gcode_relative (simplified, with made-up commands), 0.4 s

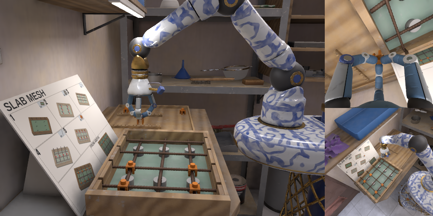R 576 15 106, 0 0 -100, 86 51 0, 8, tips 0 -12 132, 11 7 132, -10 6 132. Base. Camera 452 912 390, 5 -96 -26, -100 -5 1

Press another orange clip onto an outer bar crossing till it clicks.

G91 G1 X-4.9 Y109.0 Z-3.3 A0.3 B0.1 C-1.8 S7.5
